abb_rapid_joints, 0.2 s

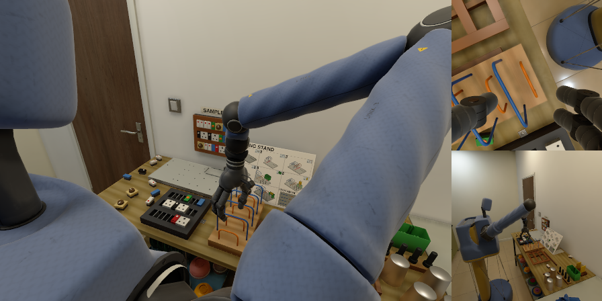R joints 128 25 -120 130 -58 23 38, 548 -62 196, -7 1 -100, -88 47 6, 69, tips 0 -47 176, 15 45 178, -15 45 178. Torso joints 691. Base. Camera -19 -268 738, 82 34 -45, 39 -92 2
MoveAbsJ [128.1,25.4,-120.0,129.6,-58.5,22.6,38.4], vmax, fine, tool0;
g_MoveTo 68.9;
Set_thumb [0.0,-46.7,176.4];
Set_index [15.2,44.6,177.8];
Set_middle [-15.2,44.8,178.3];
Set_torso [690.6];
Set_base [0.0,0.0,0.0];

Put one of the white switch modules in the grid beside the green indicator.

MoveAbsJ [128.5,30.4,-123.3,130.8,-60.1,20.8,39.7], vmax, fine, tool0;
g_MoveTo 69.0;
Set_thumb [0.0,-46.8,176.5];
Set_index [15.2,44.8,177.8];
Set_middle [-15.2,45.0,177.9];
